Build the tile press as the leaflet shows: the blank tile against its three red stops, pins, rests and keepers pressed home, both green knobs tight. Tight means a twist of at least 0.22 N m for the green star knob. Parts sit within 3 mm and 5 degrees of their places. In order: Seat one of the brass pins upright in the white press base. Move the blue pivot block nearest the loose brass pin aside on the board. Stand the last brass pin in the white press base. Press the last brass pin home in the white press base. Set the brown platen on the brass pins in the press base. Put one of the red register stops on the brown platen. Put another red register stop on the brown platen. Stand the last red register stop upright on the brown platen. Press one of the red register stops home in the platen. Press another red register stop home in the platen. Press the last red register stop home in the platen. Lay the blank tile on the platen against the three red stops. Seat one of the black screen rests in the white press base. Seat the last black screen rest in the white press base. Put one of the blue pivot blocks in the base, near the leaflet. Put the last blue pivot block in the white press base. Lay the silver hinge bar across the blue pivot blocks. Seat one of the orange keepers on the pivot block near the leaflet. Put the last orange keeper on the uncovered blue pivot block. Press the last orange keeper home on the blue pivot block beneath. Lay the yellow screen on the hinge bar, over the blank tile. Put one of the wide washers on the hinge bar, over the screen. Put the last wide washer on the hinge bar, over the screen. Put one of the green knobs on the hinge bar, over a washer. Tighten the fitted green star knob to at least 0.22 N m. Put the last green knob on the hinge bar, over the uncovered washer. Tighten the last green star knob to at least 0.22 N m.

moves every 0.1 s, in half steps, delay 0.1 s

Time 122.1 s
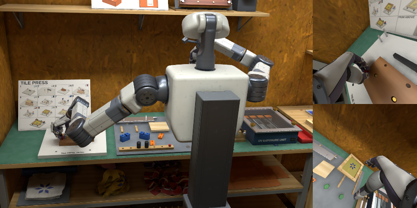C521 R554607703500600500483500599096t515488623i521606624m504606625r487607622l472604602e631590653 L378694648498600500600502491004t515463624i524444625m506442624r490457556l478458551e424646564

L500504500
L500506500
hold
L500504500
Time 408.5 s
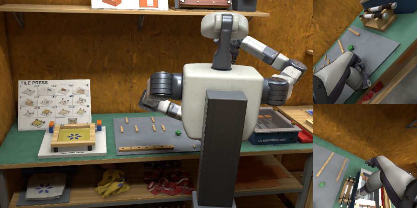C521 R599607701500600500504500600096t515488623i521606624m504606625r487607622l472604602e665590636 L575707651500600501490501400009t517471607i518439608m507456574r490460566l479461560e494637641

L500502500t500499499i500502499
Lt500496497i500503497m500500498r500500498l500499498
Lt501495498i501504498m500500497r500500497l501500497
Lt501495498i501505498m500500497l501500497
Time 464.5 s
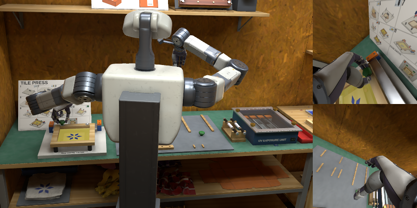C521 R527607688500600500505500600096t515488623i521606624m504606625r487607622l472604602e592590623 L371684676500600500600500503028t515476624i524432625m506432625r490458556l478458551e367628599

L500500500499620498500t501476493i498512497m500512496
L502500499499618498500
L502500499502618499500
L501500497502610499500
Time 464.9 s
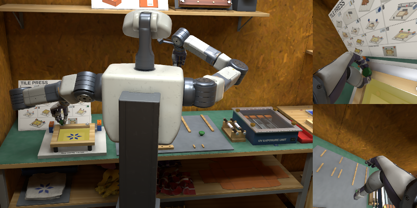C521 R527607688500600500505500600096t515488623i521606624m504606625r487607622l472604602e592590623 L371684676500600499572500431028t515476624i524432625m506432626r490457556l478458551e356617584

L501500497501594497500e480452466
L500500500499580498500
L498500501499574498500
L500500500502570499500
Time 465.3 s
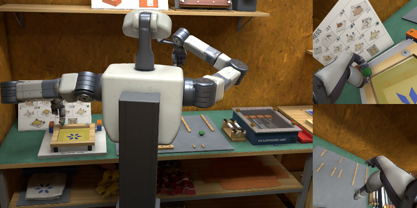C521 R527607688500600500505500600096t515488623i521606624m504606625r487607622l472604602e592590623 L371684676500600499514499401028t515475624i524432626m506432626r490457556l478458551e351608577

L497500499502566499500
L498500501500566500500
L498500501498570501500
L498500501500576500500
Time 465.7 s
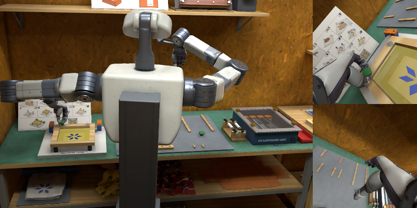C521 R527607688500600500505500600096t515488623i521606624m504606625r487607622l472604602e592590623 L371684676500600500470500405028t515475624i524432626m506432626r490457556l478458551e351608577

L500500500502578499500
L500500500500590500500
L500500500498606501500
L500500500500616500500
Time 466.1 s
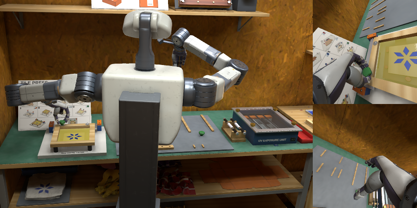C521 R527607688500600500505500600096t515488623i521606624m504606625r487607622l472604602e592590623 L371684676500600500426500432028t515476624i524432626m506432626r490457556l478458551e355614584

L500500500500618500500t500480494i499511497m500511496
L500500500500596500500t500491498i499505499m500504499
L500500500498568501500t500501500i500499500m500499500
L500500500498528501500t500502500i500497500m500497500
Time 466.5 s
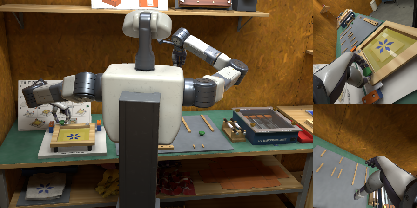C521 R527607688500600500505500600096t515488623i521606624m504606625r487607622l472604602e592590623 L371684676501600501400501499029t515476624i524432626m507432626r490457556l478458551e367620604

L500500500498494501500t500504500i500495500m500495500
L497502499499448503500t500506500i500492500m500492500r500502504l500500502
L497502499499412503500i499495500m500495500l500501503e433492404
L497500499500388500500t500502500r500502507l501502506
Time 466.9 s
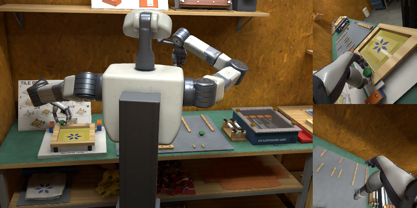C521 R527607688500600500505500600096t515488623i521606624m504606625r487607622l472604602e592590623 L371684676500600500400500500039t515481624i524427626m506427626r490457556l478459551e368621605

L501498497502382499500t500499500r500500504
L502496499502390499500r500500504l500500503
L503496501502404499500l500500502
L503500501502414499500r500500502l500500502
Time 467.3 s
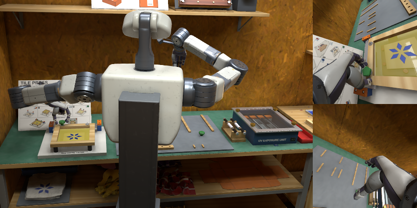C521 R526607688500600500505500600096t515488623i521606624m504606625r487607622l472604602e592591623 L370684676499600499426499433043t515482624i523424626m506424626r490459563l479460557e355615584

L502500499502424499500
L502500499502428499500r500501501
L500498500500432500500r500501501
L503500501500432500500
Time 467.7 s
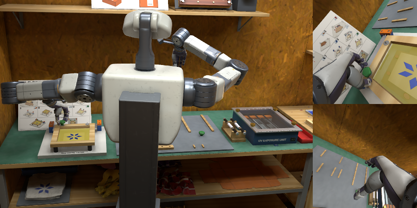C521 R527607688500600500505500600096t515488623i521606624m504606625r487607622l472604602e592590623 L371684676500600500470499405042t515482624i523424626m506424626r490459565l479460559e352609577

L501500502500430500500
L500502500500428500500
L498500501502422499500l500501501
L498498501502406499500
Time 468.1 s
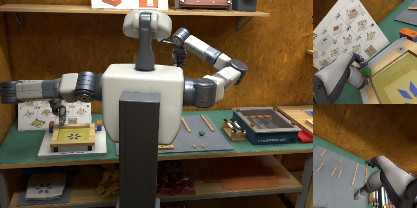C521 R527607688500600500505500600096t515488623i521606624m504606625r487607622l472604602e592590623 L371684676500600499516499401042t515482624i523424626m506424626r490460566l479460559e352609577

L499498503501390502500
L499498503501382502500e538560564
L499500503500380500500
L499500503500380500500
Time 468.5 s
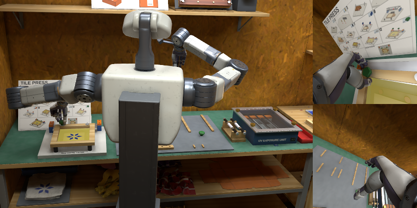C521 R527607688500600500505500600096t515488623i521606624m504606625r487607622l472604602e592590623 L371684676500600500574500432042t515482624i523424626m506424626r490460566l478461560e356618584

L501502502498380501500
L502502499497380499500e572544589
L502502499497386499500t500495500i500506500m500506500
L502500499497412499500
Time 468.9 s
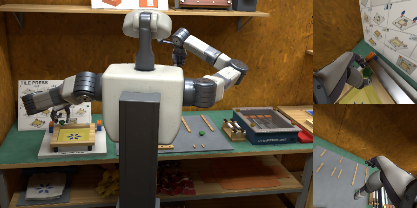C521 R527607688500600500505500600096t515488623i521606624m504606625r487607622l472604602e592590623 L370684676500600501600500505042t515482624i523424626m506424626r490460566l478461560e367628599

L504500498497442499500t500495500i500506500m500506500
L501500497498472501500t500496500i500506500m500506500
Lt500499500i500506500m500502499
Lt501494499i500503499m500504498l501500499
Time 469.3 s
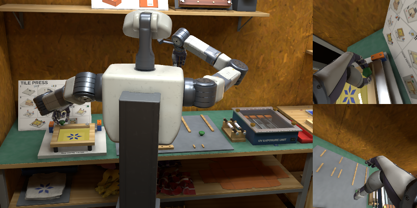C521 R527607688500600500505500600096t515488623i521606624m504606625r487607622l472604602e592590623 L371684676500600500588500548032t515477625i523431626m507430626r490460566l478461560e376631607

Lt501484496i499506498m499507497r500500498l501499498
Lt502475493i499510497m499511496r500500497l501500497
L501500502500506500500i498511497l501500497
L500500500500518500500t503476493i498513497m500513496r500500497l500500497
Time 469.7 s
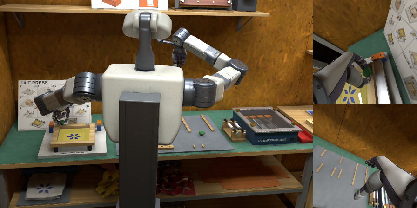C521 R527607688500600500505500600096t515488623i521606624m504606625r487607622l472604602e592590623 L371684676500600500587500549029t515476624i524432626m506432625r490460564l479461558e376631608

L500500500500548500500i498513496r500500497
L500500500500582500500l500500498
L498500501500608500500r500500497l501499498
L500500500499616498500e428454420
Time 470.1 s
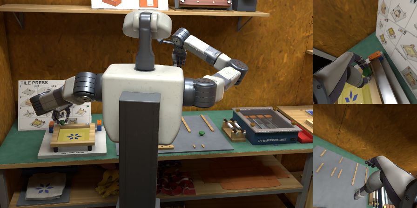C521 R527607688500600500505500600096t515488623i521606624m504606625r487607622l472604602e592591623 L371684676499600500598500521028t516476624i523433625m506432625r491460561l479461555e371630602

L500500500499618498500t501476493m500511496r499499497l500499498
L500500500500618500500
L502500499502620499500
L502500499502620499500r500499499l500499499
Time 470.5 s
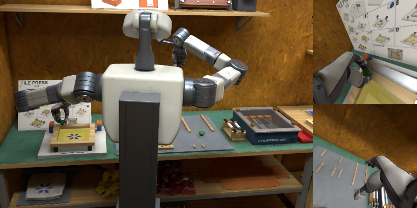C521 R527607688500600500505500600096t515488623i521606624m504606625r487607622l472604602e592591623 L371684676500600499584500446028t516476624i523433625m506433625r490459558l479460553e358621588

L502500499501610497500e469438451
L499500498499594498500
L499500498499582498500t500476493r500499499l500499499
L499500498502574499500
